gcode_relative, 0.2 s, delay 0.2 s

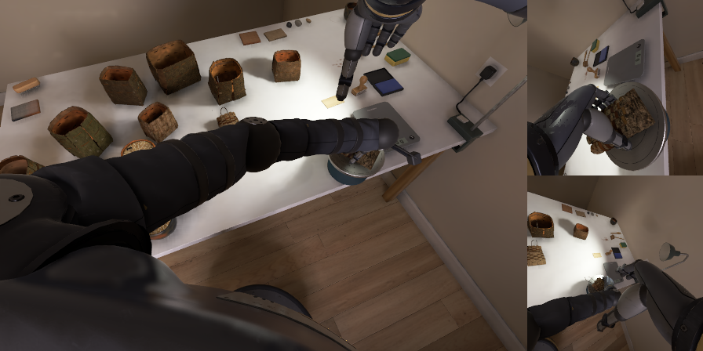R 477 37 501, 0 0 -100, 100 0 0, 96, tips 15 -12 123, 21 106 124, 4 106 125, -13 107 122, -28 104 102. L 659 -62 116, 4 20 -98, -99 17 0, 80, tips 15 5 125, 20 -92 128, 4 -89 126, -13 -89 121, -27 -90 109. Camera 111 27 753, 46 20 -86, 40 -92 0

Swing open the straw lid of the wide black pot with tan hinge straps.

T2 G91 G1 X0.2 Y-0.2 Z21.6 A0.0 B0.0 C0.0 S95.9
T2 M100 (thumb) -0.1 1.3 -0.1
T2 M100 (index) 0.0 -6.5 -2.3
T2 M100 (middle) 0.0 -11.0 -0.9
T2 M100 (ring) 0.0 -8.0 0.1
T2 M100 (little) -0.1 -6.3 -2.5
